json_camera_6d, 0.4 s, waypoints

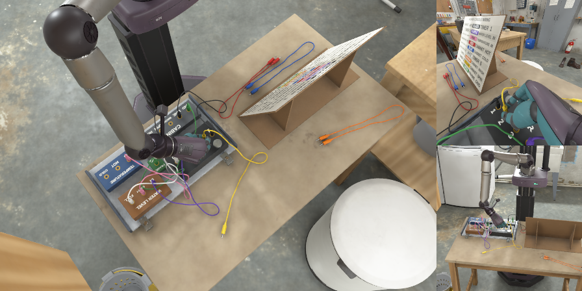R -44 -21 1178, 26 -20 94, 94 29 -19, 1, tips 16 34 125, 16 55 126, 7 45 64, -10 43 57, -22 42 51. Base. Camera 1149, -5 -38 -92
{"arm": {"position": [-0.044, -0.021, 1.178], "rotation": [0.238, -0.934, -0.265, 0.936, 0.294, -0.194], "gripper": 0.001, "thumb": [0.016, 0.034, 0.125], "index": [0.016, 0.055, 0.126], "middle": [0.007, 0.045, 0.064], "ring": [-0.010, 0.043, 0.057], "little": [-0.022, 0.042, 0.051]}, "base": [0.000, 0.000, 0.000]}

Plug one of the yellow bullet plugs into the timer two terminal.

{"arm": {"position": [-0.045, -0.018, 1.180], "rotation": [0.239, -0.934, -0.264, 0.936, 0.294, -0.193], "gripper": 0.000, "thumb": [0.015, 0.045, 0.122], "index": [0.018, 0.044, 0.123], "middle": [0.007, 0.045, 0.064], "ring": [-0.010, 0.043, 0.057], "little": [-0.021, 0.042, 0.052]}, "base": [0.000, 0.000, 0.000]}
